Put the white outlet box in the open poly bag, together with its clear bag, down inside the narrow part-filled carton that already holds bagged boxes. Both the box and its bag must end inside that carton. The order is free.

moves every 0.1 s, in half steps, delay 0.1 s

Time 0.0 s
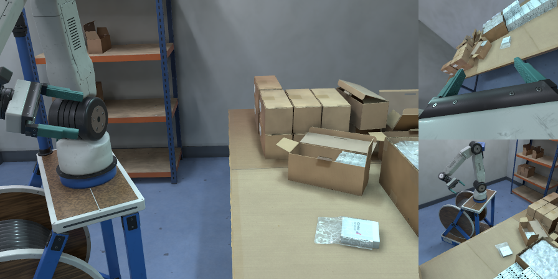C522 R430562447592529526514537408110

hold
R514506501500502502500
R538514503497502505500
R568524508496502509500
R590532509495504513500
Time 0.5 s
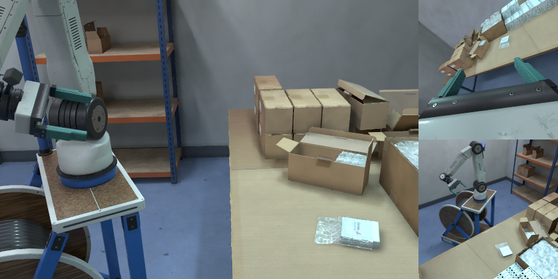C522 R436564448592532525512536408110

R601534509495506513500
R602536510493506513500
R602538510493506513500
R602538510493506513500
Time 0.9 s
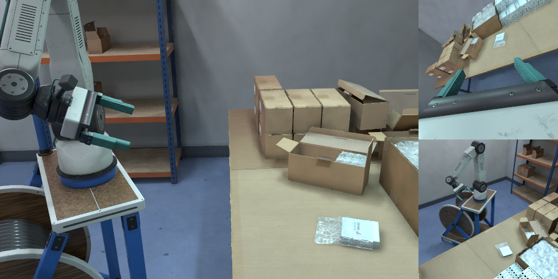C522 R458572450589542520506533406110

R603538508495506513500
R602538510495506513500
R602538510493506513500
R602538510493506513500
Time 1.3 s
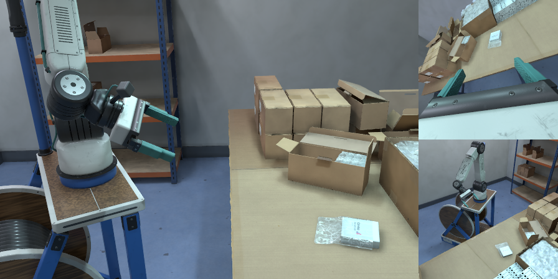C522 R481581452585551515499530404110

R603538508495506513500
R603538508495506513500
R603540508493506513500
R603542508493506513500
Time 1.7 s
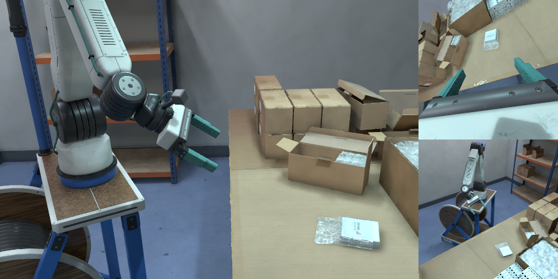C522 R503589454579560509492525403110

R601542507495506513500
R601542507495506513500
R601542507493506513500
R603542508493506513500
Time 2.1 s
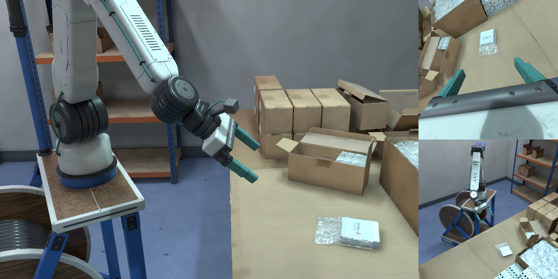C522 R528600456572569502485518403110

R601544507495506513500
R601546507495506513500
R599546507493506513500
R597546506493504513500
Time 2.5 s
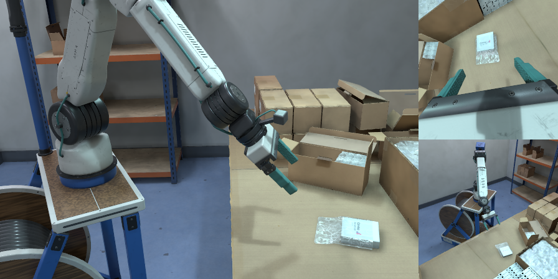C522 R548609457566575497480513403110

R597550506493504511500
R597552506495506511500
R591556505495506513500
R588562502493506513500
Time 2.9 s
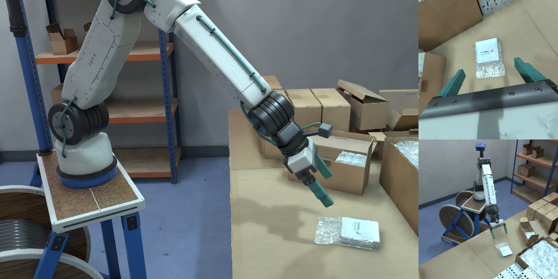C522 R569620459558581491476507403110

R572562500493504511500
R548552499495504511500
R523532497496504507500
R507514497
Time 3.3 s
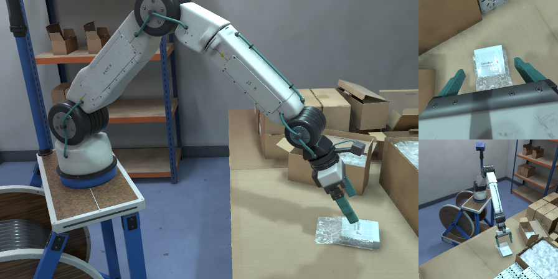C522 R583632459550586486472500404110

hold
hold
R500502500
R502514499
R507526497
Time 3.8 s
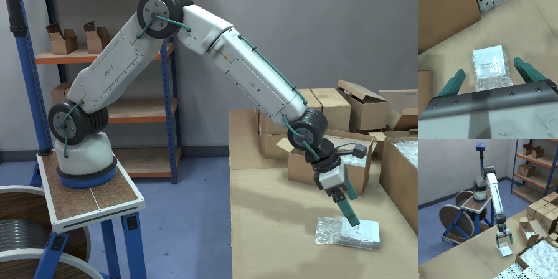C522 R583633458550586485472500404110

R511540496
R514548495
R514548495
R511540496
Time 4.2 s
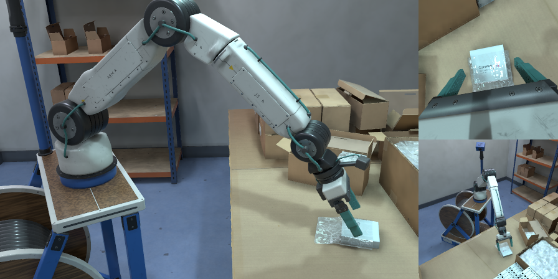C522 R585641458549586485472500404110

R509530498
R506520499
R504510499
hold
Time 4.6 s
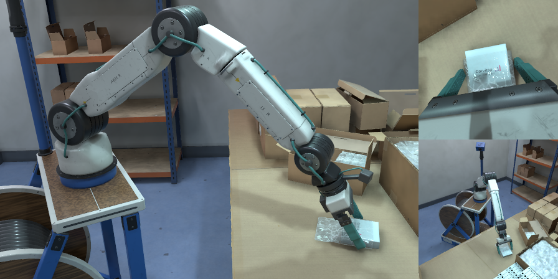C522 R587648457549586485472500404110

hold
R498498500500500500490
R498498500500500500490
R500500500500500500490
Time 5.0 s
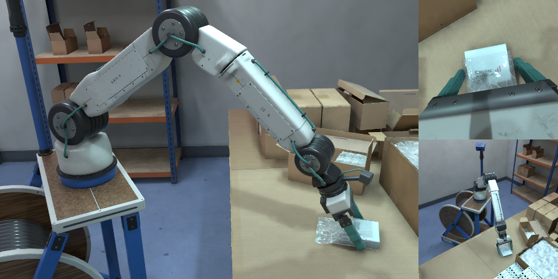C522 R587649457550586485472500404110

hold
hold
R500500500500500500490
R500500500500500500490
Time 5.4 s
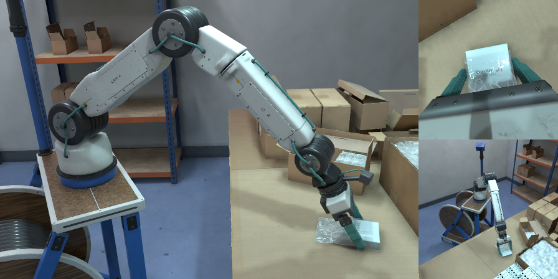C522 R587649457550586485472500404090

R500500500500500500495
hold
hold
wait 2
R500476502498494501500
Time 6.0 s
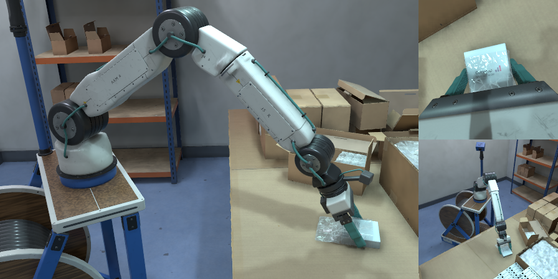C522 R587649457550586485472500404088

R499450506496488501500
R499430514491478502500
R497428522487470503500
R497426532485468505500
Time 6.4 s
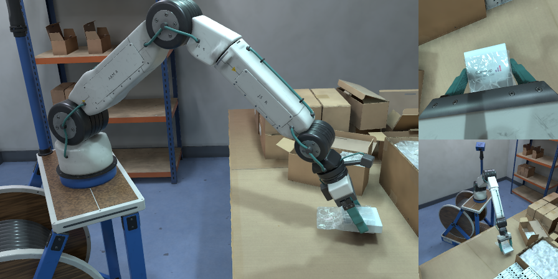C522 R587638459550586487484494401088

R494432542486468507500
R494438552485468511500
R493444556483468512500
R494452562484470515500
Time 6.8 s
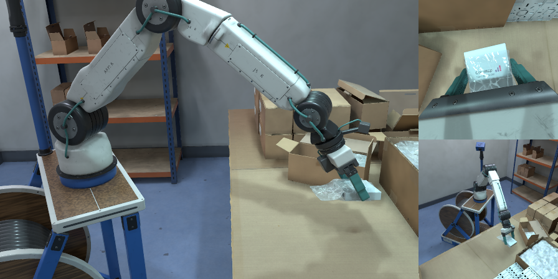C522 R586622470547588489513481403088

R491458566486472515500
R492464570486472517500
R491468572485472519500
R491474574487474522500
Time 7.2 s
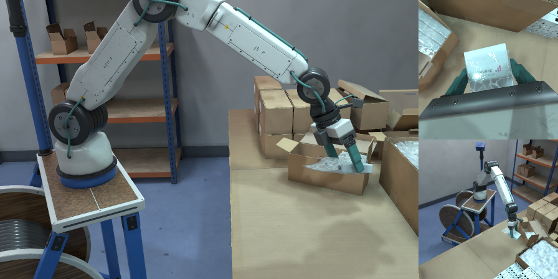C522 R584615484539591488533474409088

R488478575488474524500
R490484578490474526500
R490488578490476526500
R490494578492476527500
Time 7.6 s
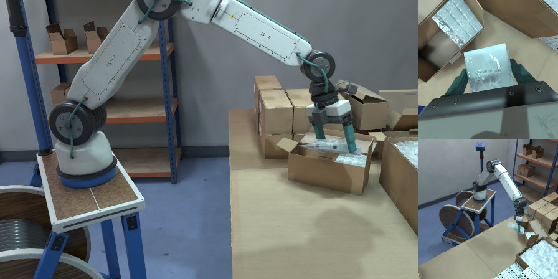C522 R582610500524596486555474421088

R489496580492478527500
R489500580493478529500
R489504580493476529500
R490508578494476527500
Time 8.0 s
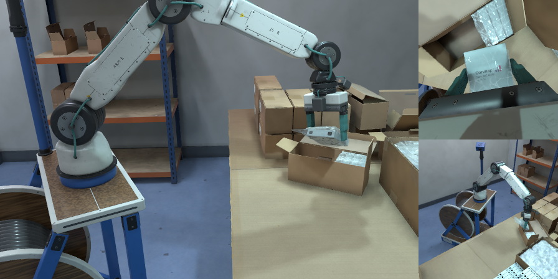C522 R579610520504598482575485435088

R488512575496478528500
R490512559496480526500
R494510544497482522500
R497504522499490514500
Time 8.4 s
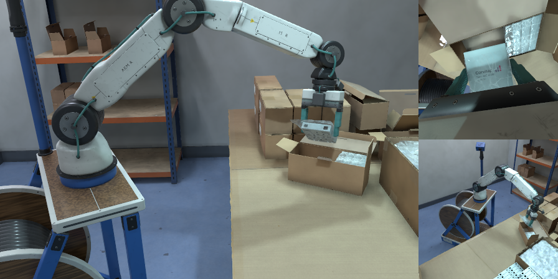C522 R578612532490597478585496447088

R499502506
hold
hold
R500518500
R498538500
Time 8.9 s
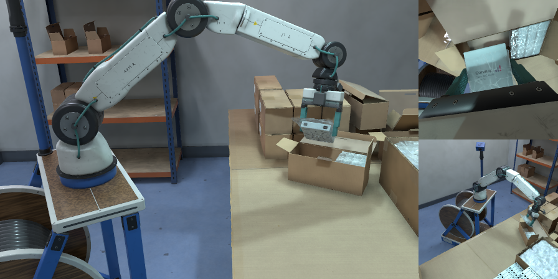C522 R577613534487597478586500449088

R498558500
R500568500
R500574500
R500572500502498499500
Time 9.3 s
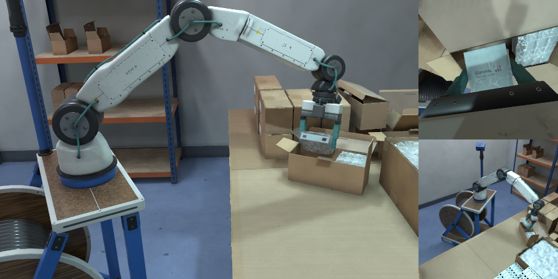C522 R577624534487597478586500449088

R500564500510500494500
R500554500517500490500
R499544498522500487500
R500538500524500485500
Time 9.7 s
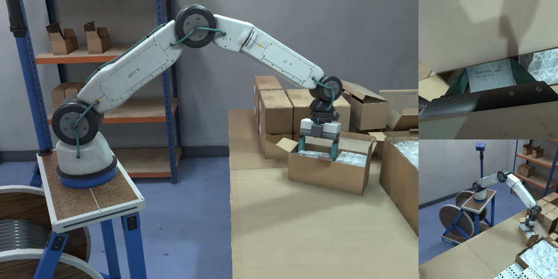C522 R577638534491598484586500449088

R500532500521500489500
R500526498514500491500
R500522500507500496500
R498520501
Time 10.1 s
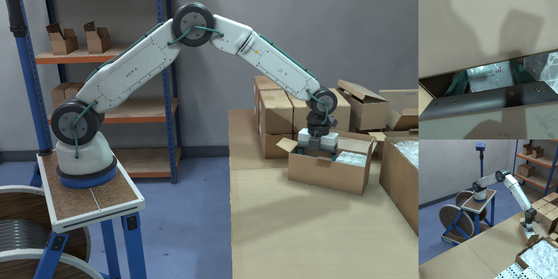C522 R577645534500600499586500449088

hold
hold
R500504500
hold
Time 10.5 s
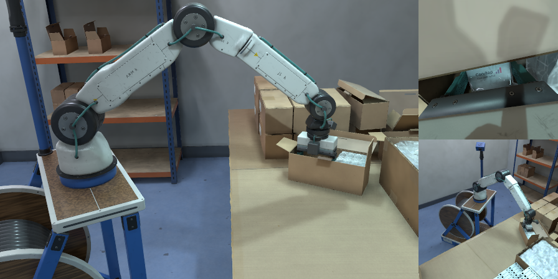C522 R577647534500600500586500449088

hold
R498504500498500500511
hold
R498502500500500502500
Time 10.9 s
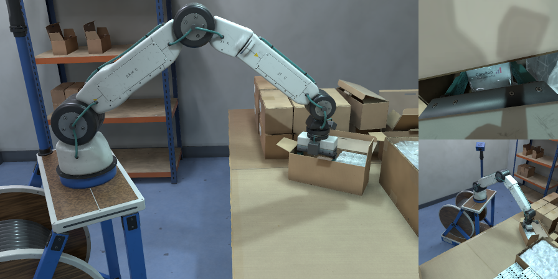C522 R577648534501600500586500449088

hold
R500502500
hold
R500496500
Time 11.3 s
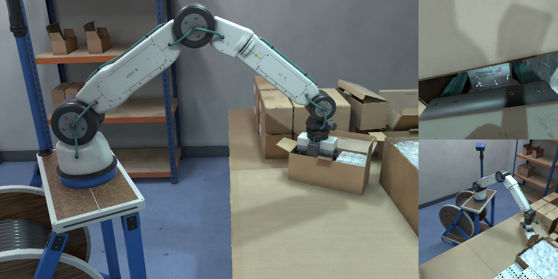C522 R577648534500600501586500449099

R500478500
R500456500
R500432500
R500414500
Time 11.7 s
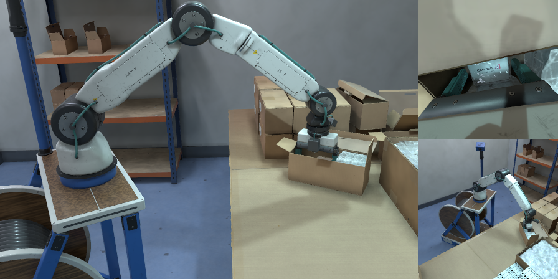C522 R577642534500600500586500449099

R500402500
R500400500499500498511
R498398500499500485500
R494400501502500474500
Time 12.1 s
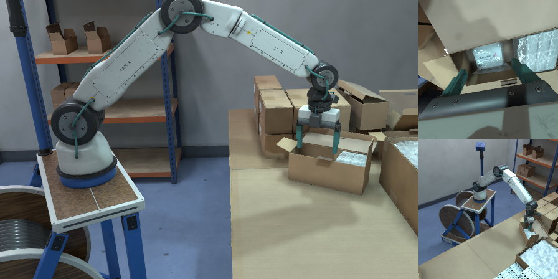C522 R577623534501600500586499449099

R486412499501500467500
R484434498501500471500
R490462500502500484500
hold
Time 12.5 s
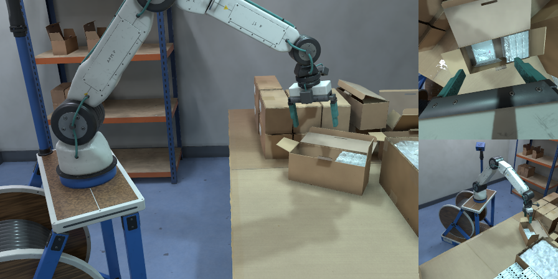C522 R575604534522598501584481449110

R500502500500500500500
hold
hold
hold
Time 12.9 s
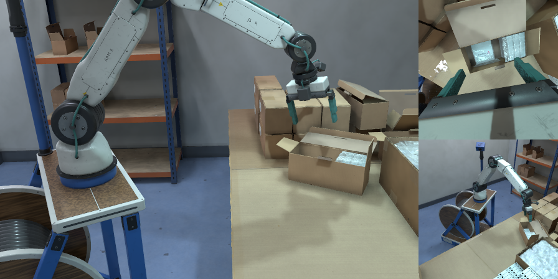C522 R574603534524597501584480449110

hold
hold
hold
hold
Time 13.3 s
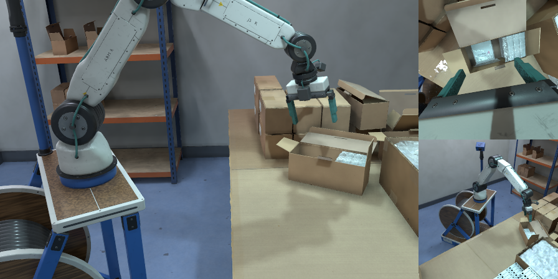C522 R574603534524597501584480449110

hold
hold
hold
hold
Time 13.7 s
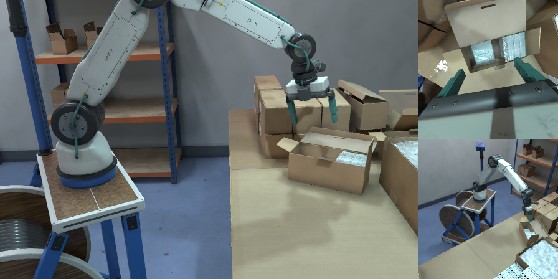C522 R574603534524597501584480449110

done
